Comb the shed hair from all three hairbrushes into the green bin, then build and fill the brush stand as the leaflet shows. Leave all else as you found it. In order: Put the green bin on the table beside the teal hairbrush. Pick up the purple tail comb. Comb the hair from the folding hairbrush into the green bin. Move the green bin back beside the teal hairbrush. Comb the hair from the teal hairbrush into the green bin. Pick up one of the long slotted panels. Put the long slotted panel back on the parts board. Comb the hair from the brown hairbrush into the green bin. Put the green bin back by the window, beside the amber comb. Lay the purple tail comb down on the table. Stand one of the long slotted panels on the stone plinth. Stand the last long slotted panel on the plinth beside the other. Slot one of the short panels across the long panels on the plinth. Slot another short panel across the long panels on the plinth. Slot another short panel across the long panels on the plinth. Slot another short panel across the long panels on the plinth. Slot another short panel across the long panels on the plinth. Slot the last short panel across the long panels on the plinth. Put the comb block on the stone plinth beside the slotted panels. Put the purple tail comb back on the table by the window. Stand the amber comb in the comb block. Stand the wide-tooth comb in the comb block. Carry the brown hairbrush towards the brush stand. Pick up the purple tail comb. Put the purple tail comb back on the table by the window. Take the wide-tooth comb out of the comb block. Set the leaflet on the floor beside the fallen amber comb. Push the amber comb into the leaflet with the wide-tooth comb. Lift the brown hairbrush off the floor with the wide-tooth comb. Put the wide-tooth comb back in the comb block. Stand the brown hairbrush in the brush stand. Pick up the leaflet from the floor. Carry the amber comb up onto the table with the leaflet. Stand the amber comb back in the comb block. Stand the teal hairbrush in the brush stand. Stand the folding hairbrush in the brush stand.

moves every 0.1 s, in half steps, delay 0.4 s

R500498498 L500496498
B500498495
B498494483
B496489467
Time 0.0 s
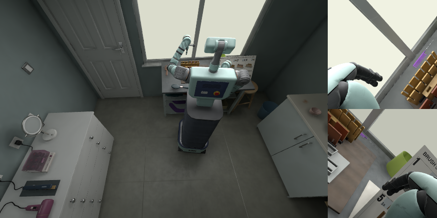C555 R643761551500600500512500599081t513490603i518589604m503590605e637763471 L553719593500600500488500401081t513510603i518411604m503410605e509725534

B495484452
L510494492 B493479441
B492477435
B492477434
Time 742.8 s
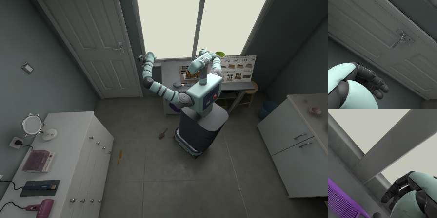C555 R608800665502600500495500600010t514523591i515555591m505537562e635735574 L433715544466593514571535439030t512482605i518439605m503439605e461692448

R501516496500498500500
R501508496
R501502496
hold
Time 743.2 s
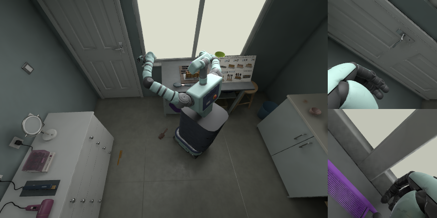C555 R609806665502600500490500599010t514523591i515555591m505537562e632740574 L433715544466593514571535439030t512482605i518439605m503439605e461692448

R498498496
Ri500500501
Rt500503500i500498501
Rt500505500i500496501
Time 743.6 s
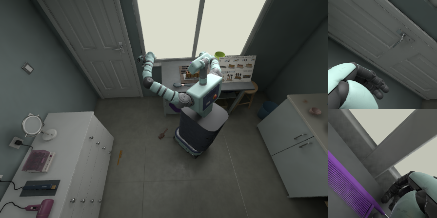C555 R609808665502600500489500599010t514524591i515555591m505537562e630742574 L433715543466593514571535439030t512482605i518439605m503439605e461692448

Ri500496501
Ri500495500
Ri500495500
Rt500501500
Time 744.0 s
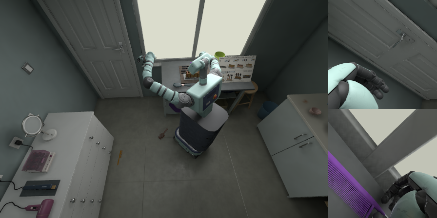C555 R609808666502600500489500599008t514525591i515554591m505537562e630742574 L433715544466593514571535439030t512482605i518439605m503439605e461692448

Rt500502500i500496501
Rt500503500i500496501
Rt500504500i500496500
Rt500504500i500496500
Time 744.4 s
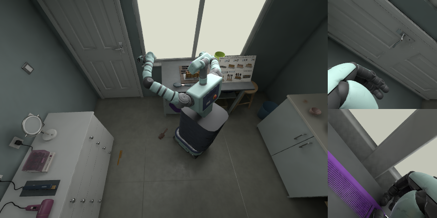C555 R608808666502600500489500599001t514529590i515548591m505537562e630742574 L433715544466593514571535439030t512482605i518439605m503439605e461692448

Rt500501499i500499499
Rt501503498i501497498m500500498
Rm500500497
Ri501496498
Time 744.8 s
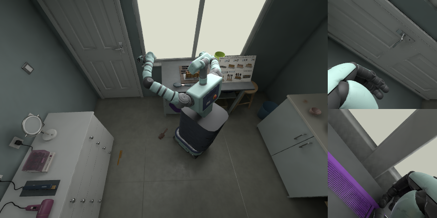C555 R608808666502600500489500599000t514531591i516545592m505536562e630742574 L433715544466593514571535439030t512482605i518439605m503439605e461692448

Ri500496499m500500497
hold
Rm500500497
hold
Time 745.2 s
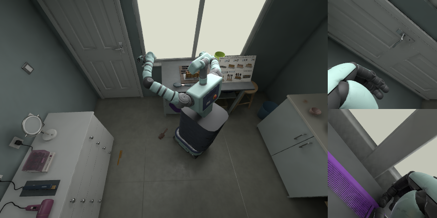C555 R609808666502600500489500599000t515531590i516545591m505537559e630742574 L433715544466593514571535439030t512482605i518439605m503439605e461692448

hold
hold
hold
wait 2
R501496496
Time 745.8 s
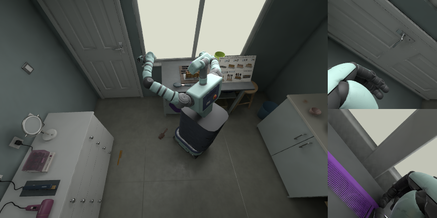C555 R608808666502600500489500599000t515531590i516544591m505537556e630742574 L433715544466593514571535439030t512482605i518439605m503439605e461692448

R501492496
R501488496
R500482494t501505498i501496498m500501499
R500478494
R500474494m500500498
R500470494
R501470496m500500498
R501470496
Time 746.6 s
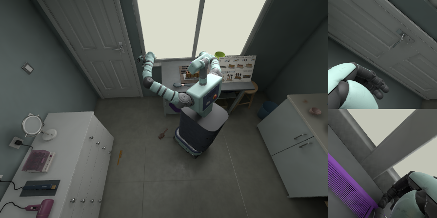C555 R609807665502600500489500599000t515531590i516544592m505537556e631741574 L433715544466593514571535439030t512482605i518439605m503439605e461692448

R498476496
R500482497
hold
hold
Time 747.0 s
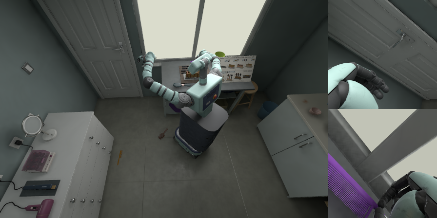C555 R609802665502600500489500599000t515531591i516544592m505537554e634738574 L433715544466593514571535439030t512482605i518439605m503439605e461692448

hold
R494492489498500499500 L504504490500504494500
R485490484494502498500 L507510480500508487500
R471484475487502497500 L512518468503514479500
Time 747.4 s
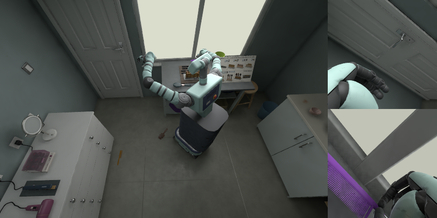C555 R609799665502600500489500599000t515531591i516544592m505537553e635736574 L433715544466593514571535439030t512482605i518439605m503439605e461692448

R461480466483502496500 L517528459505522470500
R455478461480500496500 L524534457506528466500
R450476457478500494500 L531536458509530468500
R449476455478500494500 L542536470517534478500
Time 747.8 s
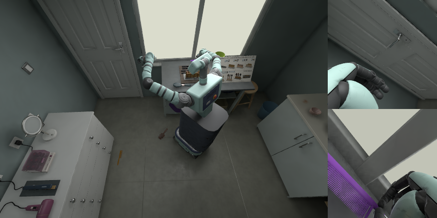C555 R607798664503600498489502599000t515531591i516544592m505537553e635735574 L434717542471594515570532437030t512482605i518439605m503439605e460693445

R451478455481498497500 L550536482523536488500
R454478452487496500500e493482502 L558536494531536498500
R454478449495492503500 L564534502536536505500
R456478446500486506500 L565534504539536507500
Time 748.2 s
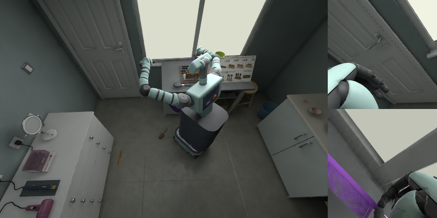C555 R598795656507598483490517598000t515531591i516544592m505537553e631733576 L440724534496597523563520425030t512482605i518439605m503439605e454700432

R459478446505484507500 L564536505539538507500
R458478445505484507500 L566536507539538507500
R458478445505484507500 L566536507539536507500
R456478446505484510500 L566538507540538508500
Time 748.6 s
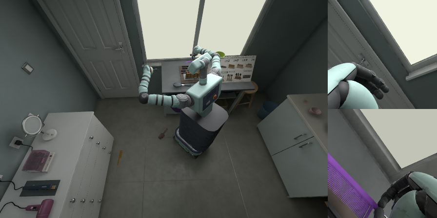C555 R587790646508596475487526596000t515531591i516544592m505537553e632729576 L452732534507590543542536417030t512482605i518439605m503439605e452710421

R458478445505484510500 L564538508539538510500
R458478445506482508500 L564536508537536509500
R459478446506482508500 L564536508539536507500
R459480446505484510500 L564536508539538507500
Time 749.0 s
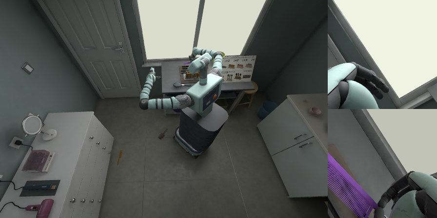C555 R578786634507598480475521594000t515531591i516544592m505537553e638725574 L467740536516576563516561423030t512482605i518439605m503439605e451725417

R458480445505484510500 L563536510537536509500
R458480445506484508500 L563536510537536509500
R459480446505484507500 L563536510537536509500
R459478446505482507500 L562534511537536509500
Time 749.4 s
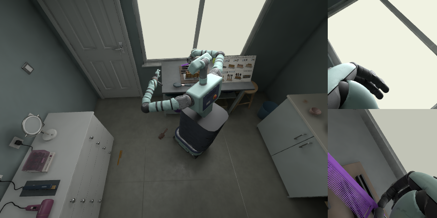C555 R568782623503599486461515591000t515531591i516544592m505537553e641722573 L481748538530557576492581443030t512482605i518439605m503439605e452739420

R458478445506482508500 L562532514536534505500
R458478445506484508500 L558526519528528495500
R461478445505486507500 L551522523520522486500
R465476443503486505500 L537514524511514478500
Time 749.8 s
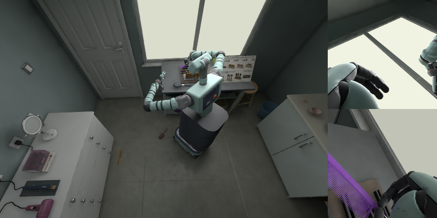C555 R559778611499600490450508586000t515531591i516544592m505537553e642721573 L495755541549537579474593473030t512482605i518439605m503439605e455748431

R466476441502488504500e481496507 L527506521504508477500
R467476440502488501500 L516500512500502484500
R470474440502488501500 L505498504
R472476444502490501500 L500498500500500497500
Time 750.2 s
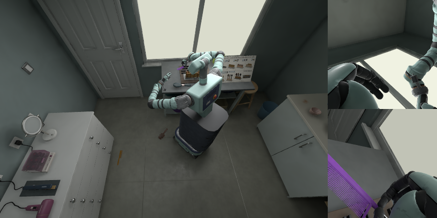C555 R549774600495600495440501580000t515531591i516544592m505537553e640722573 L508762546566518573474597500030t512482605i518439605m503439605e463759446

R477478451500492500500
R483484464500494500500
R488488477
R495494488499498502500 L501496496
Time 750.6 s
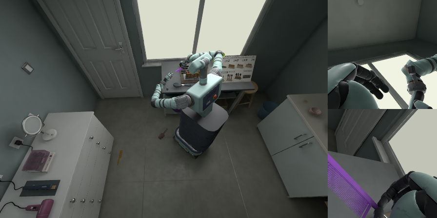C555 R542770587493600496433498574000t515531591i516544592m505537553e636721575 L512763549570509571486599502030t512482605i518439605m503439605e468764451

R500496494
hold
hold
hold
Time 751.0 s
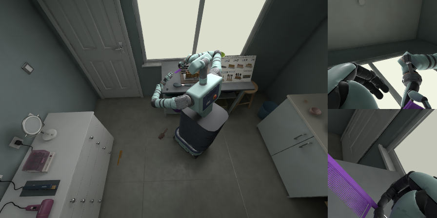C555 R538767580493600496429498571000t515531591i516544592m505537553e632721576 L512763549570508571487599502030t512482605i518439605m503439605e469764451

hold
R501498498
hold
R501498498
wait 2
L506496502498498499500
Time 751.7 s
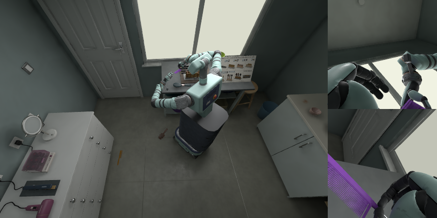C555 R538767579493600496429498570000t515531591i516544592m505537553e632721576 L512763549570508571487599502030t512482605i518439605m503439605e469764451

L512498510495498496500
L521500518494498495500
L527500524493498496500
L529500525494498498500
L527500524
L524500521
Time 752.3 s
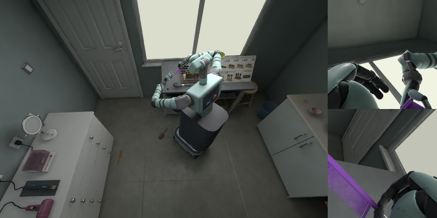C555 R538767579493600496429498570000t515531591i516544592m505537553e632721576 L513763551570508571488599500030t512482605i518439605m503439605e469764452

L521498518
L515498513
L509498508
L504496501
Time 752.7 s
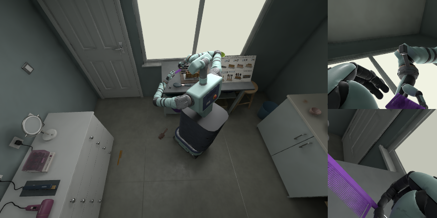C555 R538767579493600496429498570000t515531591i516544592m505537553e632721576 L519764556570509571490599496030t512482605i518439605m503439605e473765457

hold
hold
hold
Rt500504498i501496497
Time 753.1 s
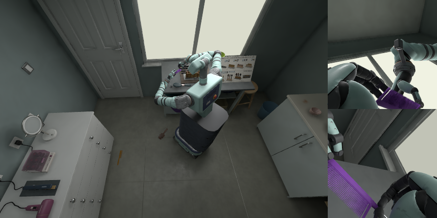C555 R538767580493600496429498570000t515531591i516544592m505537553e632721576 L523764560569509571490599496030t512482605i518439605m503439605e476766461

Lt500494500i500506500m500505500
hold
Lt500494500i500506500m500505500
Lt500495500i500506500m500505500
Lt500495500i500506500m500505500
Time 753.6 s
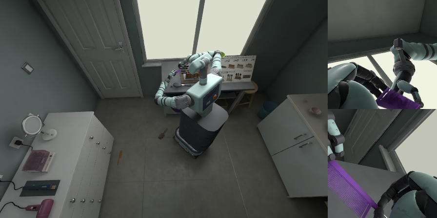C555 R538767579493600496429498570000t515531591i516544592m505537553e632721576 L523764560569510571490599496030t512482605i518439605m503439605e476766461

Lt500495500i500506500m500505500
Lt500495500i500506500m500505500
Lt500495500i500506500m500505500
Lt500495500i500507500m500506500
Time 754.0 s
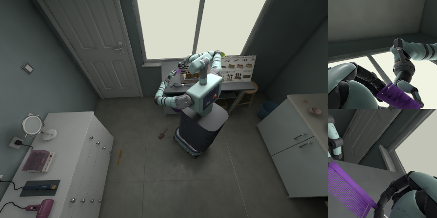C555 R538767579493600496429498570000t515531591i517544591m505537553e632721576 L523764560569510571490599496017t513475605i518446606m503445605e476766461

Lt500494500m500506500
Lt500497499i500503499m500501499
Lt501494498i499505498m500500499
Lt501490496i499507497m501501498
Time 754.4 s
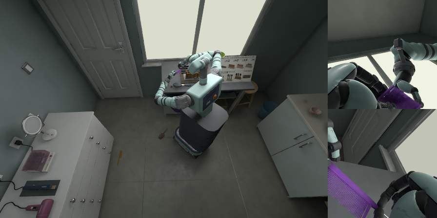C555 R538767580493600496429498570000t515531591i517544591m505537553e632721576 L523764560569510571490599496004t513469605i518453606m503452606e476766461

Lt501489495i499509496m501502498
hold
Lt501491497i499508497m500503499
Lt502493498i499506498m500502500
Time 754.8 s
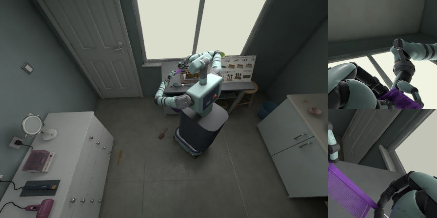C555 R538767579493600496429498570000t515531591i517544591m505537553e632721576 L523764560569510571490599496000t513467605i518455606m503455605e476766461

hold
Lt502492498
hold
Rt501503498i500497499
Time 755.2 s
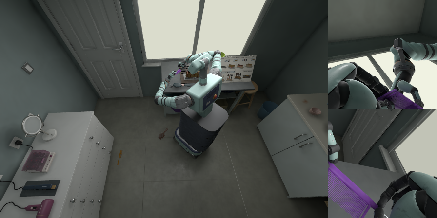C555 R538767579492600496429498570000t515531591i517544591m505537553e632721576 L523764560569509571490599496000t512466604i518456605m504455604e476766461

Rt500501499i500499499
Rt500499500i500501500
Rt500499500i500502500
Rt500498500i500503500
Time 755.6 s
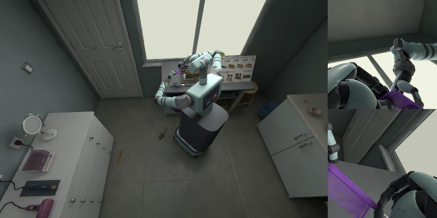C555 R538767579493600496429498570000t515531591i517544591m505537553e632721576 L523764560569509571490599496000t512467605i518456606m504455605e476766461

Rt500494500i499507501m500499503
Rt499490501i498512501m500499506
Rt500492501m500499506
Rt500496500m500500505
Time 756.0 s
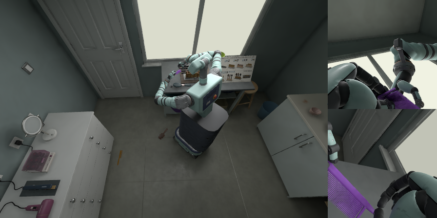C555 R538767579493600496429498570000t515530591i517545591m505537553e632721576 L523764560569510571490599496000t512466605i518456606m504455605e476766461

Rt500499499m500500504
Ri499501500
hold
hold
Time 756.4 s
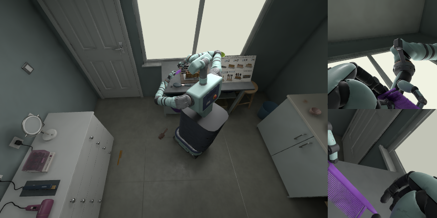C555 R538767579493600496429498570012t514521592i515556592m505536559e632721576 L523764560569510571490599496000t512466605i518456606m504455605e476766461

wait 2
R500490497
R501484498
R503470497
R503458497
R503450500
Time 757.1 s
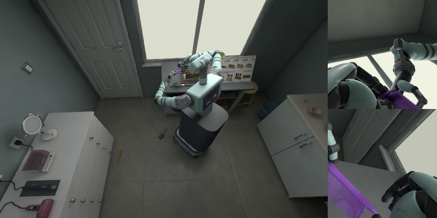C555 R538767579493600496429498570013t514521591i514558592m505536562e632721576 L523764560569510571490599496000t512466605i518456606m504455605e476766461

R504446501
R504454498
R501468498
R501482498
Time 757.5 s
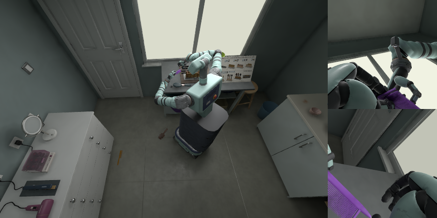C555 R538761580492600496429498570013t514521591i514558592m505536562e633718575 L523764560569510571490599496000t512466605i518456606m504455605e476766461

Lt503492497m500503499
R500496497
hold
hold
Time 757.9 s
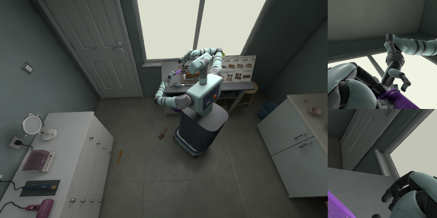C555 R539752580492600496429498570013t514521591i514558592m505536562e634714575 L523764560569509571490599496000t512466605i518456606m504455605e476766461

Rt500498503i500504504m500500504
Rt500490511i500513512m499505520
Rt501478513i501524512m498524537
Rt500475510i503523508m498544537
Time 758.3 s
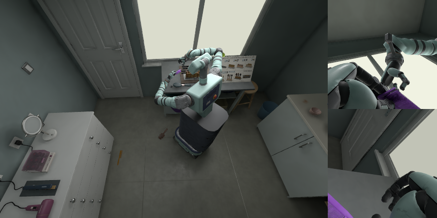C555 R539752580493600496429498570013t514521591i514558592m505536562e634714575 L523764560569510571490599496000t513466604i518456606m504456605e476766461

Rt499479503i504517501m499544522
Rt498489499m501532506
Rt499494498m500516500
Rt499497499
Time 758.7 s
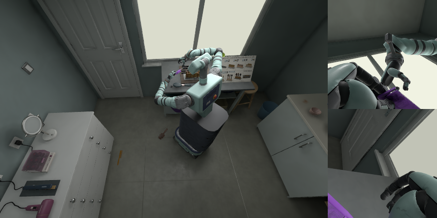C555 R539752580493600496429498570032t514511601i514572603m504541583e634714575 L523764560569510571490599496000t513466604i518456606m504456605e476766461

Rm500503500
hold
Rt500508501i500498501m500497500
R495498496498498496500t500514501i500492501m500491500 L500498497502500501500
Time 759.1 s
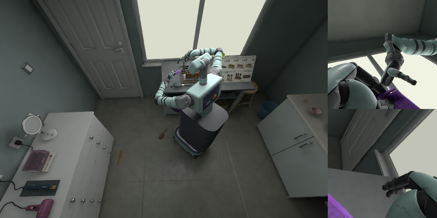C555 R539752580493600496429498570081t513491604i518589604m503587605e634714575 L523764560569510571490599496000t513466604i518456606m504456605e476766461

R491500495495496493500t500516501i500489501m500488500 L498498496503500503500
R485504495491496487500t500513500i500488500m500488500 L497500497508500507500
R479506497484494481500t500513500i500489500m500488500 L495502496511500509500
R473508495480490477500t500514500i500489500m500488500 L495502496514502512500
R470510492480490475500t500507500i500489500m500488500 L495502496515502513500
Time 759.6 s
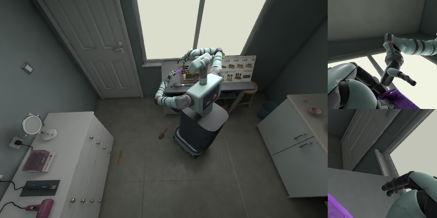C555 R539752580494600495429499570077t513496604i518586605m503586605e633714575 L523764560569510571490599497000t513466604i518456606m504456605e476766461

R468510491480490475500t500505500i500489500m500488500 L494504495515500513500
R468510491478490473500t500503500i500495500m500495500 L494504495515500513500
R470510492478490473500i500495500m500496500 L495502496515500513500
R470510492478488473500t500499500i500498500m500499500 L497502495515500513500
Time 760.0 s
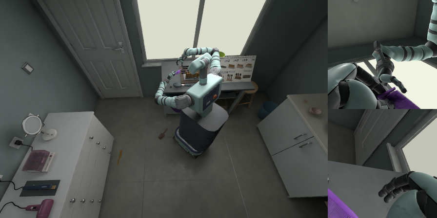C555 R535754579508598484426516565045t513513604i518571606m503570605e623715577 L522765560569509572483599504000t513466604i518456606m504456605e477765462

R468512494480488475500t500503499i500495499m500497499 L497502495514502515500
R470512492480490475500t500501500i500499500m500499500 L495502496512502513500
R472510492481492476500t500503500i500498500 L495500496511500509500e500488513
R477508493486492480500t500506499i500496499m500498500 L498498496508500507500
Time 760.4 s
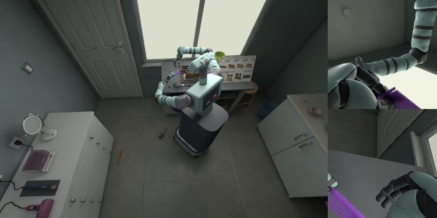C555 R529757578529590469427542554030t513518604i518561606m503561605e607715578 L520767560568507573474595515000t513466604i518456606m504456605e478764464

R484506494491494487500t500501500i500501500m500500501
R491502495494496492500t500499500i500502500m500501500 L501496496502500501500
Rm500501500
hold
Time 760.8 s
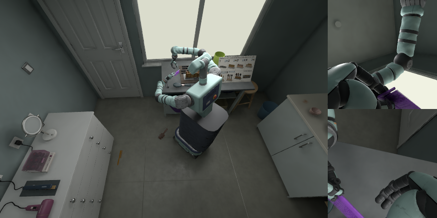C555 R523760576549576458434564540026t513520604i517558605m503559605e590716575 L520768560568506573465591525000t513466604i518456606m504456605e478762466

hold
hold
R504502493498500499500
R509508489497500497500
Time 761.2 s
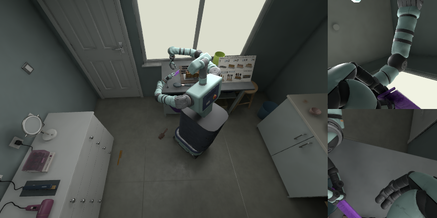C555 R520761576556570455438571534025t513521604i518558605m503559605e583716572 L519768559568506573464590526000t513466604i518456606m504456605e478762467

R515516486497500497500
R519522482496500499500
R521524479496500499500
R521522479497500497500
